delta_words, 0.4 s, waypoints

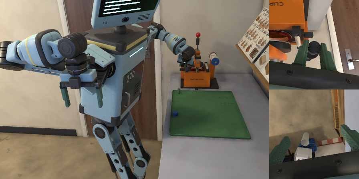R -205 393 745, 1 100 1, 99 -1 -16, 110. L 323 646 1747, -6 68 73, -95 -27 17, 24. Base. Camera 1627, -3 43 90, 100 7 0

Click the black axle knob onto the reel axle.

R right 0 tipaway 0 L right 0 close 11 B500500500
